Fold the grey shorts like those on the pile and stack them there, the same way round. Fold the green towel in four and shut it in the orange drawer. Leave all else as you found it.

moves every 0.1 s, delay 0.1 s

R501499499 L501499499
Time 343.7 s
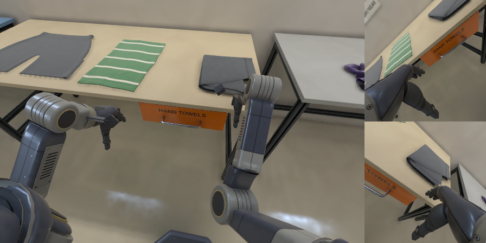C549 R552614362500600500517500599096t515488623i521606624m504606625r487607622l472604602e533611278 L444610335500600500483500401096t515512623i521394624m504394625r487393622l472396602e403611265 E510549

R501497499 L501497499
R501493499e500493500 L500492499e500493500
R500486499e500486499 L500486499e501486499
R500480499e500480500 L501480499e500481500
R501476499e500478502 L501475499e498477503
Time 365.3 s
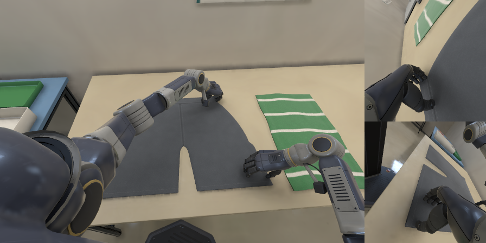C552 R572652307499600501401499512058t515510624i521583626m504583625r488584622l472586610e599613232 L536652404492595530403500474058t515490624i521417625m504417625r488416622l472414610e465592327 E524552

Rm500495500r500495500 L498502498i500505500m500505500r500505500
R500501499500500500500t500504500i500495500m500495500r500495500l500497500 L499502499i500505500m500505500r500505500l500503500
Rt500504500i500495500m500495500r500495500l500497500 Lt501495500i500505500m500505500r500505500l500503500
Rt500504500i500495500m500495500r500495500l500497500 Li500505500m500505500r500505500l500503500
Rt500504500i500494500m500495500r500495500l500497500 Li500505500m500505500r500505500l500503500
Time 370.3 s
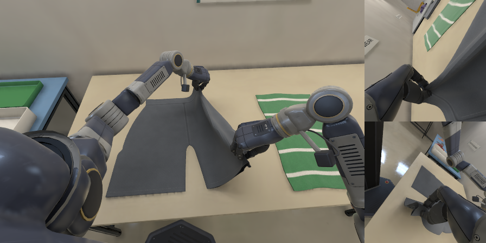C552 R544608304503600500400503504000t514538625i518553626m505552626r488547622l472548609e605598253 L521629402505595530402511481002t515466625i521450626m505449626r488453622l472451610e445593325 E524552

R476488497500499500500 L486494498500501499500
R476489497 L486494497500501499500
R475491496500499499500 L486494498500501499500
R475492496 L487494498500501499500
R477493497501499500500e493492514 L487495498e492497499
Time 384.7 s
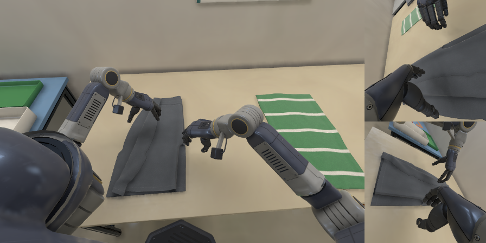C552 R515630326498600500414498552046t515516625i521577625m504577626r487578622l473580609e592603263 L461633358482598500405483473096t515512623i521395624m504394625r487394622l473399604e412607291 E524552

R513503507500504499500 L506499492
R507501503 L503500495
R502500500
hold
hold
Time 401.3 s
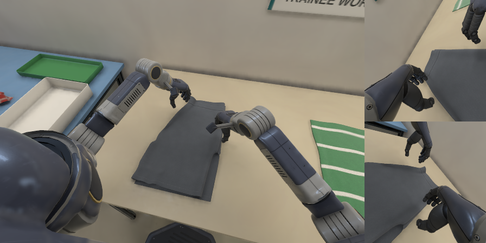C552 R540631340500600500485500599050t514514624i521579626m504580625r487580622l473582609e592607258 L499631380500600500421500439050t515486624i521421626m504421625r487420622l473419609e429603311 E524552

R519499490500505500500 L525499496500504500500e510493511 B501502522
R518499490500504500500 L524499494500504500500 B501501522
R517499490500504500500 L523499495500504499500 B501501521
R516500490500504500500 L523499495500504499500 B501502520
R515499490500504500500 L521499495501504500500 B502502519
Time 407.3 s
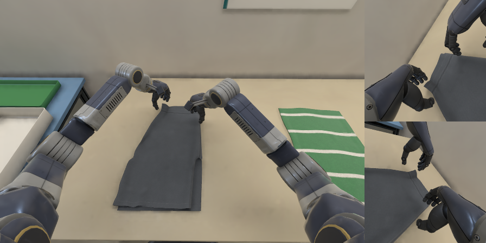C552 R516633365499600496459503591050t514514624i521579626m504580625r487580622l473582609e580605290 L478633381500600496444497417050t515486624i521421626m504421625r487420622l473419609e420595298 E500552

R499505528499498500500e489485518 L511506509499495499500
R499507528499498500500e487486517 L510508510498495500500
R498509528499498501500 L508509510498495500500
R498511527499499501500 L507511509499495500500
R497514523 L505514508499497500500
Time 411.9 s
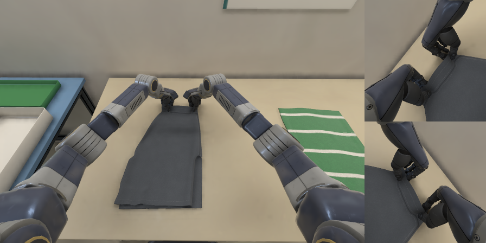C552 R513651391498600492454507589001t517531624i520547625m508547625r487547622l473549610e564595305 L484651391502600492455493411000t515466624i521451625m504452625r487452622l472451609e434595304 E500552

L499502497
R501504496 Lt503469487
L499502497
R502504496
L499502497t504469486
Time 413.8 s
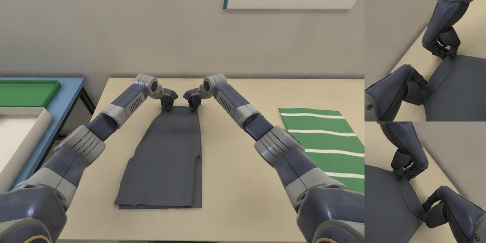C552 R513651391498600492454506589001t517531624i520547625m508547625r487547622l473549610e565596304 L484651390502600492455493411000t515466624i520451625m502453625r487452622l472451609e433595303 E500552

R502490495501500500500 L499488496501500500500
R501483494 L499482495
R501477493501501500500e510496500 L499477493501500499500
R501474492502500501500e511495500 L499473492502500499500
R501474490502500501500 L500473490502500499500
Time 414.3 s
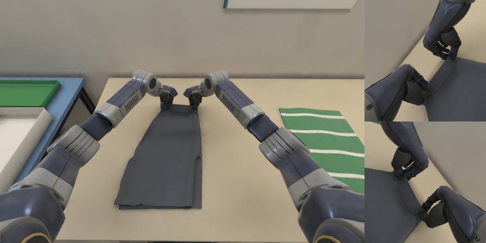C552 R514644388498600493455505589000t517532624i520547625m507546625r487547622l473549610e569596303 L484644388502600493455495411000t515466624i520451625m502453625r487453622l472451609e429594302 E500552

R501474489502500501500 L500475489502500499500
R501475487502500501500 L499476487502500499500
R501476486502500501500 L499476485502500499500
R501478484502500501500 L499477484502500499500
R501478482502500501500 L499478483502500499500
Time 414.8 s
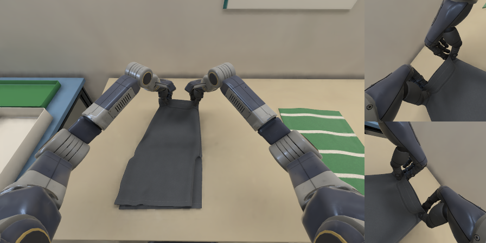C552 R514630382495600498454500589000t517532624i520548625m507546625r487547622l473549610e575597300 L484630382504600498455500411000t515466624i520451625m502453625r487453622l472451609e423595299 E500552

R501479481502500501500 L500479481502500499500e489500495
R501479481502500501500 L500480481502500499500e489500495
R501480481502500501500 L499480481502500499500e491501495
R501481480502500501500e509500495 L499481479502500499500e492502494
R500482478502499501500e509501494 L500481478502500499500e492502493
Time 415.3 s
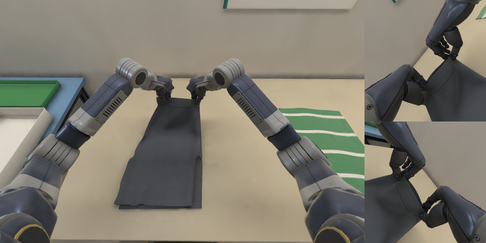C552 R514619373493600502455495589000t517532624i520548625m507546625r487547622l473549610e580599297 L484619372507600502455505411000t515466624i520451625m502453625r487453622l472451609e417596296 E500552

R501482478502499501500e507502494 L500482479502500499500
R501485480502500501500e506503495 L500485480502501499500
R500488483502500501500 L499489483502501499500t504469486
R500491488 L499492487501500499500
R500494491 L500494491
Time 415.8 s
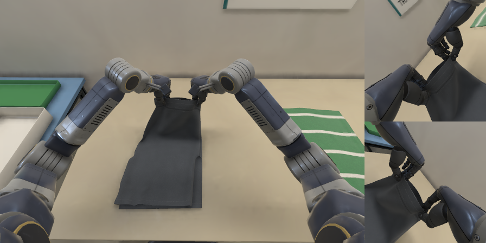C552 R514610362491599507455490589000t517532624i520548625m507546625r487547622l473549610e584600293 L484610362509599507455510411000t515466624i520451625m502453625r487453622l472451609e413598292 E500552

R501497495 L500496495
L500498498
hold
hold
hold
hold
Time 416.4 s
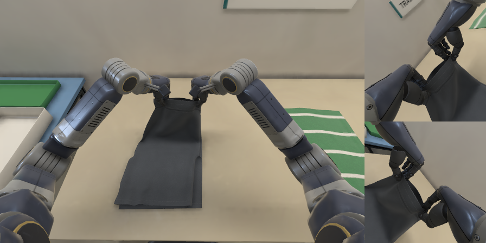C552 R514609360491599507454490588000t517532624i520548625m507546625r487547622l473549610e585600293 L484608360509599507455510411000t515465624i520451625m502453625r487453622l472451609e413598292 E500552

B499500500
B492500500
B479500500
B465500500
B453500500
B445500500
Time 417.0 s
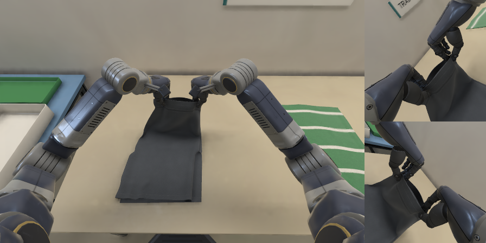C552 R514609359491599506454490588000t517532624i520548625m507546625r487547622l473549610e585600290 L484609359509599506455510411000t515465624i520451625m502453625r487453622l472451609e413598289 E500552

B441500500
B441500500
B445500500
B452500500
B461500500
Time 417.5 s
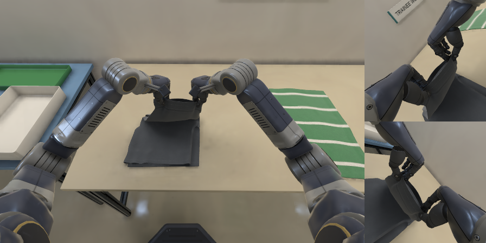C552 R514608360491599507454490588000t517532624i520548625m507546625r487547622l473549610e585600294 L484608360509599507455511411000t515465624i520451625m502453625r487453622l472451609e413598292 E500552

B473500500
B487500500
R500501502500500501500
hold
R500500501500500500500
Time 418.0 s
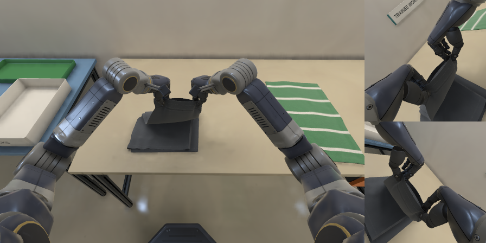C552 R514609361490599507455489588000t517532624i520548625m507546625r487547622l473549610e585601294 L484608361509599507455511411000t515465624i520451625m502453625r487453622l472451609e413598293 E500552

hold
hold
hold
hold
hold
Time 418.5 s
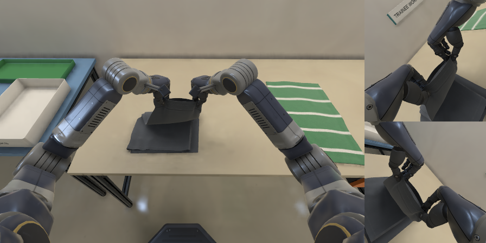C552 R514608360490599507455489588000t517532624i520548625m507546625r487547622l473549610e585600293 L484608360509599507455511411000t515465624i520451625m502453625r487453622l472451609e413598292 E500552

hold
hold
hold
hold
hold
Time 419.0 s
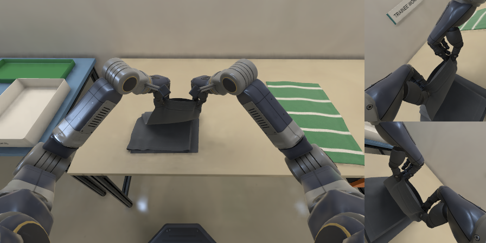C552 R514609360490599507455489588000t517532624i520548625m507546625r487547622l473549610e585600293 L484608360509599507455510411000t515465624i520451625m502453625r487453622l472451609e413598292 E500552

R500501496 L500501496
R500502493501500501500 L500502493501500500500
R500503489502500501500 L500503489502500499500
R500505485502500501500 L500505485502500499500
R501507482503500501500 L499508482503500499500
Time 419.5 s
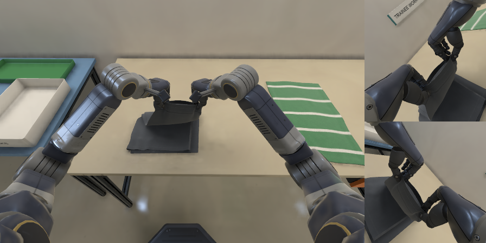C552 R514610357489599509455487588000t517532624i520548625m507546625r487547622l473549610e585603290 L484610357510599509455512411000t515465624i520451625m502453625r487453622l472451609e412600289 E500552

R501509481503500501500 L499509481503500498500
R500510480503500502500 L500510480503500498500
R500511481503499502500 L499511481503500499500
R501512482503499501500 L499512481503500499500
R501512482503500501500 L500513482503500498500e501516473
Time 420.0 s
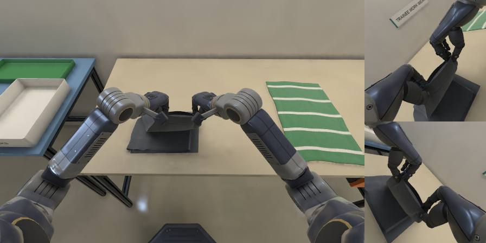C552 R514616348486598515455480587000t517532624i520548625m507546625r487547622l473549610e585612279 L484616347513598515456519412000t515465624i520451625m502453625r487453622l472451609e412610278 E500552

R501513483503500502500e497515472 L500514483503500498500
R500514484503500502500 L499515484503500499500
R500515484503500501500 L499515485503500499500
R501516485502500501500 L500516485502500499500
R501517486502500501500 L500517485502500499500
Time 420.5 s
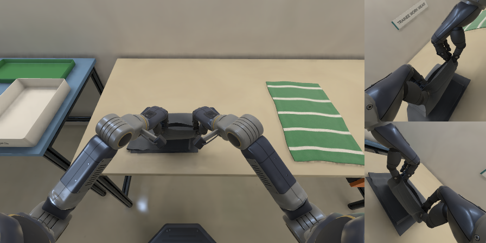C552 R514624339484596521456474586000t517532624i520548625m507546625r487547622l473549610e582622261 L484624339516597520457525414000t515465624i520451625m502453625r487453622l472451609e415619261 E500552

R501517486503500501500e479513459 L499517486503500498500e512511463
R500516487503500502500e487507463 L499516487503500498500
R500515489503500502500e507499475 L499516488503500499500
R501517489503500501500 L500517489503500499500
R501519488503500501500 L500518488503500498500
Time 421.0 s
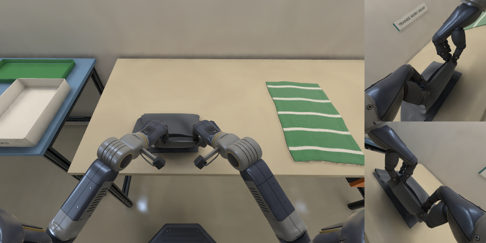C552 R514633333481595526457468584000t517532624i520548625m507546625r487547622l473549610e576626242 L484633333519595526457532415000t515465624i520451625m502453625r487453622l472451609e419624242 E500552

R501519488503500502500 L500519488503500498500e477487485
R500519489503500502500e529485492 L499519489503500499500e477486490
R500517490503500502500e525487497 L499518491503500499500e480488494
R500515492503500502500e518490498 L500515493503500498500e485490496
R501512495e511493498 L500511495e490493497
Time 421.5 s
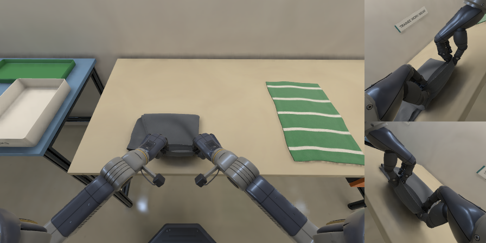C552 R514643328478592532458461582000t517532624i520548625m507546625r487547622l473549610e591620237 L484644328521592532459538417000t515465624i520451625m502453625r487453622l472451609e408618235 E500552

R500508497501499501500e507495499 L500508497501501499500e494495498
R500504498e504498500 L500504498e497498499
Re501500500 L500501499501500500500e498500500
L500500499
hold
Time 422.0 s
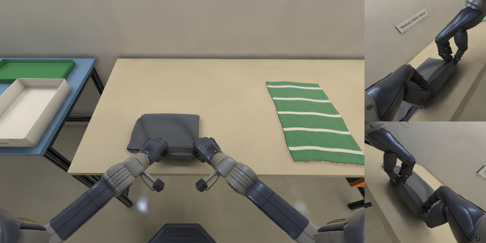C552 R514647327477591533458460581000t517532624i520548625m508546625r487547622l473549610e595617236 L484646327523591534459541419000t515465624i520451625m502453625r487453622l472451609e405616234 E500552

hold
hold
L499500500
R499500500
L499501500
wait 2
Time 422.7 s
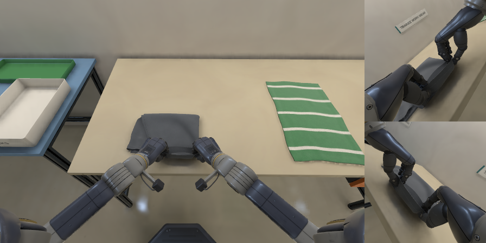C552 R514647327477591533458460581000t517532624i520548625m508546625r487547622l473549610e594618236 L484647327523591534459540419000t515465624i520451625m502453625r487453622l472451609e405616234 E500552

R500499499e503498504 L500499499499500500500
R500498500499500499500t501520492i500496498m497499498r499508501l497507502e505498508 L500498499498500501500t502480492i500508496m502500498r499492501l498493502e496498507
R501498501497500498500t499497500i501516503m497517502r498524503l496522503e502499510 L500498501497499502500t500504500i501485502m500481502r498477502l497478503e497499511
R501498501496501498500t498478501i501533501m499536502r498536501l500533501e499501510 L500498501496499502500t500525501i500469501m500463502r498464501l500468501
R500498501495501497500t499471501i500533500m499538501r500529499l502527499 L501497501495500502500t499532501i499468500m501470501r501471499l502470499
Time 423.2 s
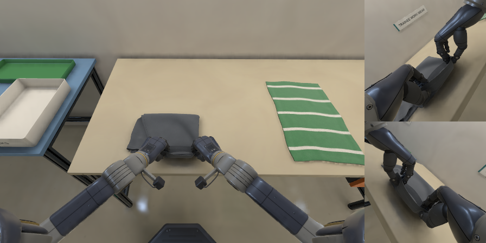C552 R514646328478593530457463583008t516533623i521556627m505556626r486563624l469563613e595617239 L484646327521593530459536417007t515465623i521443626m503442626r485438624l469437612e404615237 E500552

R499497501494500497500t499477500i500521498m499523498r502516497l502515498 L501497501494500503500t500524500i499480498m502485498l503484498
R499498502493500497500t500491499i500510498r502507498l502506498 L502497502493500503500t500509499i500489498m501492498r502493498l502491498
R500498502493500497500t500498500i500504499l501505498 L502497502493500503500r501497499
R500498502494500496500l501503499 L501498503494500504500i500497500
R500499502494500496500l500502499 L500499503494500504500
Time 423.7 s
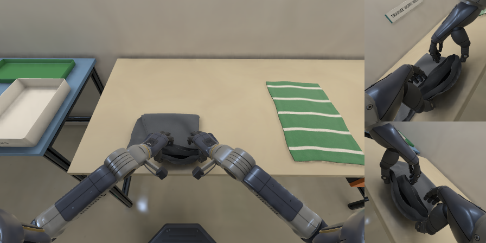C552 R514645329484597519456476587064t515507624i521586625m504586625r487587622l473584611e593619246 L484645328515597518457523413064t515493624i521414625m504414625r487413622l472411609e405616245 E500552

R500499502494500496500l500502499 L500499502494500503500
R499499502494500497500 L501499502494500504500
R499500503494500496500 L501499503494500504500
R500500503494500496500 L501500503494500504500e509502516
R500500503494500496500e493500517 L500500503494500504500
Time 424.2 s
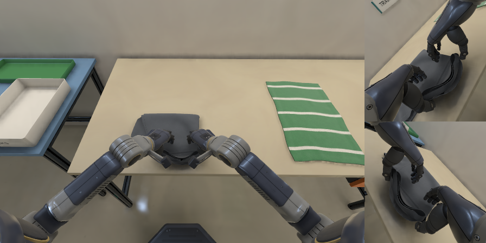C552 R514645330492599507454490589064t515507624i521586625m504586625r487587622l474583611e588621254 L484645330508599506456509411064t515493624i521413625m504414625r487413622l472411609e409618254 E500552

R499500503494500496500 L501500503494500504500
R498501503494500496500 L500501504494500504500
R499501504494500496500 L501501504494500504500
R500500504495500497500 L500500504495500503500
R499500503496500497500 L500500503496500503500
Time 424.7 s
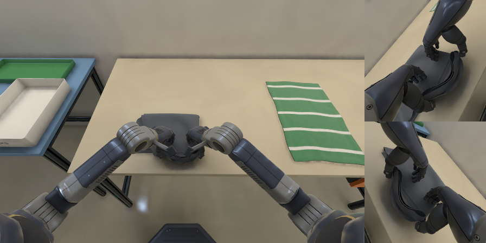C552 R514646332499600494454505589064t515507624i521586625m504586625r487587622l474583611e586619265 L484646331501600494455495411064t515493624i521413625m504414625r487413622l472411609e412616265 E500552

R499500501497500498500 L500500502497500502500
R500500500498500499500 L501500501498500501500
R500500499499500499500 L500500499498500501500
R500501496498500499500 L500501496498500501500
R500501493498500499500 L500501493498500501500
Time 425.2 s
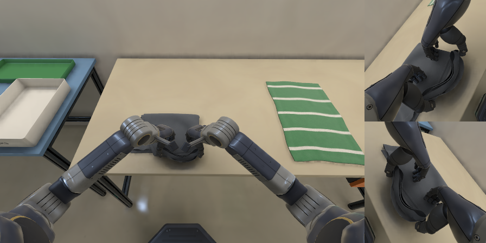C552 R514646332502599490454510588064t515507624i521586625m504586625r487587622l474583611e585617271 L484646332498599488456489411064t515493624i521413625m504414625r487413622l472411609e412614270 E500552

R500501491498500499500 L501501490498500501500
R500500488498500499500 L501500488498500501500
R499500487498500499500 L500500487
R499500486 L500500486499500501500
R500499486499500499500 L500499486
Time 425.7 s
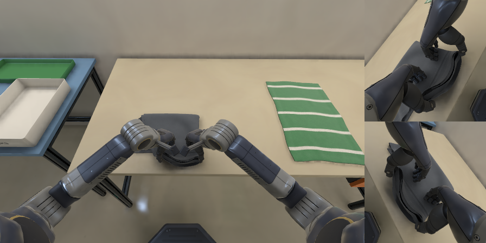C552 R513647327504599486455515588064t515507624i521586625m504586625r487587622l474583611e585618269 L484647326496599485456485412064t515493624i521413625m504413625r487413622l472411609e413615268 E500552

R500499487 L501499486498500501500
R500500486499500499500 L500500486
R501501486 L500501487
R500501486 L500501486
R500502486 L500502486
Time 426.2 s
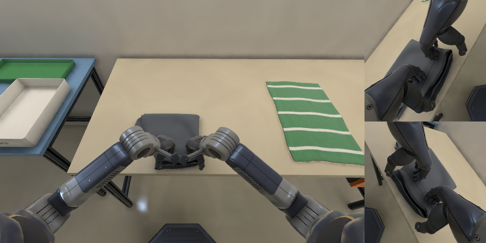C552 R514647319505599484455516588064t515507624i521586625m504586625r487587622l474583611e584620265 L484647319495598483456483412064t515493624i521413625m504413625r487413622l472411609e413617264 E500552

R500502486 L500502486
R500502486 L500501486
R500501486 L500501486
R500500486 L500501486
R500500486 L500500486
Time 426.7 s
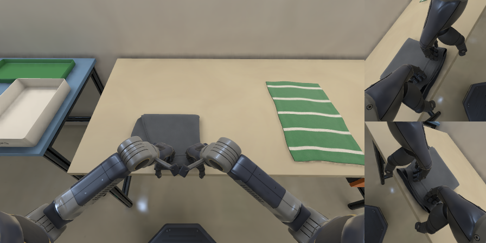C552 R514648312505599485455516588064t515507624i521587625m504586625r487587622l474583611e584622258 L484648312495599483456483412064t515493624i521413625m504413625r487413622l472411609e412619258 E500552

R500500487 L500499487
R500500489 L501500489
R500500492 L501500492m501501500
R500500495 L500500494
Rm500500501
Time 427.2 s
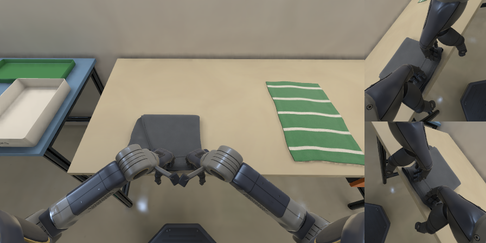C552 R513648307506599485455516588064t515507624i521587625m504586625r487587622l474583611e586622255 L484648307495599484456483412064t515493624i521413625m504413625r487413622l472411609e411619255 E500552

hold
hold
R501494499 L499494499
R503488499 L497488500m499501499
R504481502 L494481502500499500500m499500500
R504476506 L490477506
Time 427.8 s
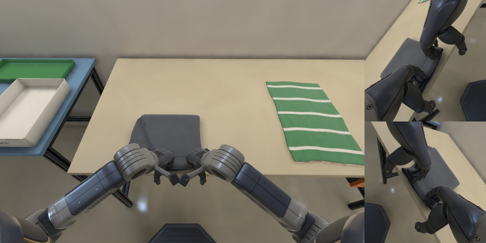C552 R514646306506599484455517588064t515507624i521587625m504587626r487587622l474583611e585622255 L484645306495598483456483412064t515493624i521413625m504414625r487413622l472411609e411618256 E500552

R502477514500502500500m500500499 L485477515501499500500
R500481523500503500500 L481481524501498501500
R499487529500503500500 L481486530
R499490533500503500500e501485534 L482489533501498500500e491487519
R498492535501503500500e501484532 L484491535501498500500
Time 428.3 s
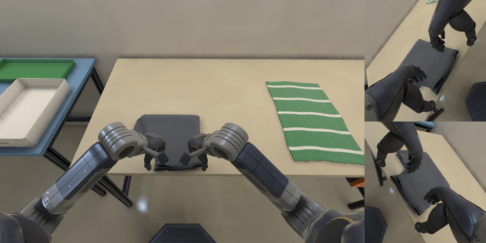C552 R515635315505599484457516589064t515507624i521587625m504586625r487587622l474583611e582620268 L476635315495599484459483411064t515493624i521413625m504414625r487413622l472411609e410616263 E500552

R498493535501503500500e499485529 L485493535
R498494536501503500500e497485526 L486495536501498500500
R498495537501503500500e496485524 L487496537
R498498537501503500500 L490497537501498500500
R498499538501504500500 L492498537
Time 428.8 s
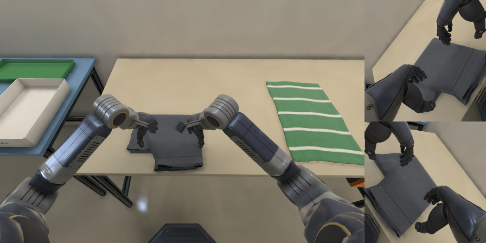C552 R513631337505599484463517592064t515507624i521587625m504586625r487587622l474583611e581611284 L467632337495599484461484409064t515493624i521413625m504414625r487413622l472411609e406608273 E500552

R497500538502505500500 L493500538502498500500
R497502538502505500500 L495502538
R496504538501506500500 L495504538501498501500
R496505537501506500500e488485519 L496505537501498501500e507486521
R496506533502505500500 L498506533e507488518
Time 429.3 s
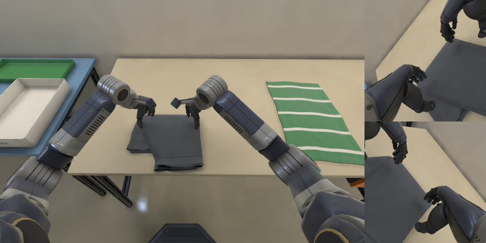C552 R511632359503599484472516595064t515507624i521587625m504586625r487587622l474583611e575603295 L463632359495599485465484408064t515493624i521413625m504414625r487413622l472411609e409601285 E500552

R497506527502504500500 L498505528502499500500e508491515
R498505519501503500500 L499504519
R498503512501502500500 L500503512501499500500
R499501506 L501502505501499500500
L501500501
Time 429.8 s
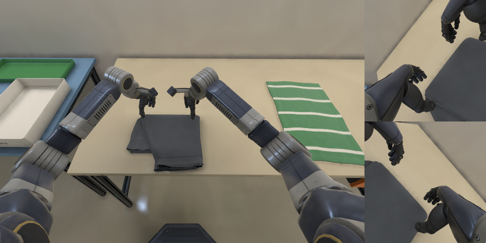C552 R509635373503599485478515596064t515507624i521587625m504586625r487587622l474583611e569598301 L462635373495599486466485407064t515493624i521413625m504414625r487413622l472411609e412596292 E500552

L500499499
hold
hold
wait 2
L501499498
hold
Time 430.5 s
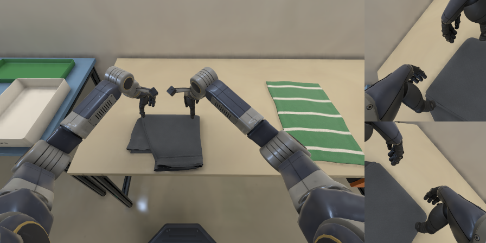C552 R509635373503599486479514597064t515507624i521587625m504586625r487587622l474583611e569598301 L462635373495599487467486407064t515493624i521413625m504414625r487413622l472411609e413597292 E500552

hold
hold
R500501500 L502501500
R500503501 L503503501
R499506501 L503506502
R499508502 L503508502
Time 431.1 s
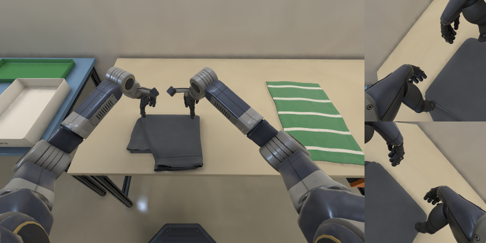C552 R509636374503599486479514597064t515507624i521587625m504586625r487587622l474583611e569598301 L463636374495599487467486407064t515493624i521413625m504414625r487413622l472411609e413597293 E500552

R499510503500500499500 L504510502
R499511503 L505512503
R499512502 L504513502
R500513501500501500500 L503513501500500501500
R500513500 L502513500
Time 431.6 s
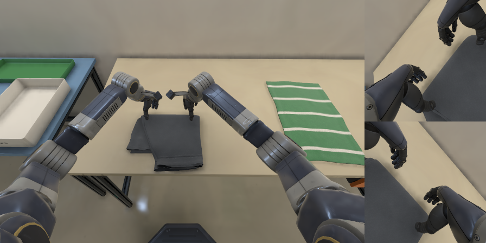C552 R508641375503599485479515597064t515507624i521587625m504586625r487587622l474583611e567599301 L465642375495599486467486407064t515493624i521413625m504414625r487413622l472411609e416598293 E500552

R501513499 L501513499500500500500
R500512499 L500512499
R500510499 L500510499
R500507499 L500507499
R501505498 L500504499
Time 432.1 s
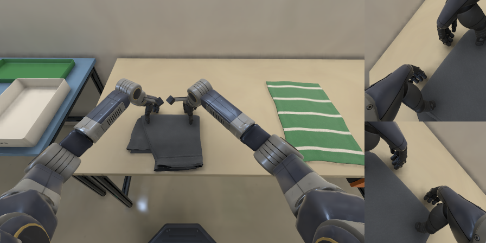C552 R508649376503599485480515597064t515507624i521587625m504586625r487587622l474583611e565601300 L465649376495599486467485407064t515493624i521413625m504414625r487413622l472411609e418601292 E500552

L500502499
hold
hold
R501501498499500500500t500504500i500495500m500496500r500496500l499504498 L500501498499500500500t500495500i501504500m500504500r500504500l500503500
R501501497498500500500t500505500i500494500m500495500r500495500l499503498 L499501496498500500500t500494500i500505500m500505500r500505500
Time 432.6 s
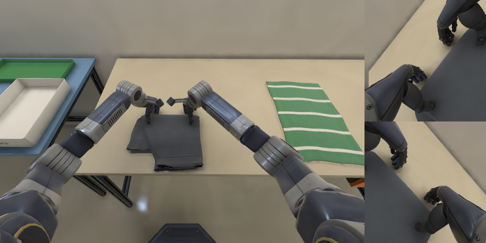C552 R508650376503599486479514597064t515507624i521587625m504586625r487587622l474583611e565601300 L465651376495599486467486407064t515493624i521414625m504414625r487413622l472411609e418601292 E500552

R501501496498500500500t500505500r500495500l499503498 L499501496497500500500t500494500i500505500r500505500l500503500
R501501495498500500500t500505500i500494500m500495500r500495500l499503498 L499501496t500495500i500505500m500505500r500505500l500504500
R502501495497500500500t500504500i500495500m500495500r500495500l499503498 L499501496497500500500t500496500i500505500m500505500r500505500l500504500
R502501496497500501500t500504500i500495500r500495500l499503498 L498501496497500500500t500496500i500505500m500505500r500505500l500504500
R501501497497500501500t500504500i500496500m500496500r500495500l499508498 L499501496497499500500t500496500i500505500m500505500r500505500l500504500
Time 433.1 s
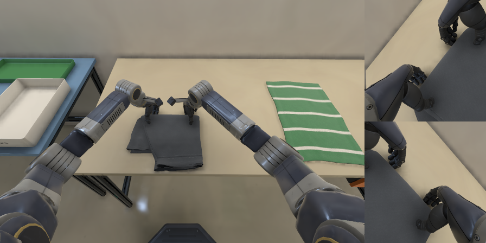C552 R508650375503599483479517596051t515513624i521580625m504579625r487579622l474582611e566601300 L465651375495598483467483407050t515486624i521419625m504421625r488421622l473418610e418601292 E500552

R501501496497501500500t500504500i500496500m500496500r500495500 L499501496497499500500t500496500i500505500m500505500r500505500l500504500
R501501496496501500500t500504500i500496501m500496501r500495500l499507498 L499501496496500500500t500496500i500505500m500505500r500505500l500504500
R501501496496500500500t500504500i500496501m500496501r500495500 L498501496496500501500t500496500i500504500m500505500r500505500l500504500e500493505
R502502496496500500500t500504500i500496500m500495500r500495500 L498501497496500501500t500496500i500504500m500505500r500505500l500504500
R502502495495500500500t500504500i500494500m500494500r500495500 L498501497496500501500i500504500m500505500r500505500l500504500
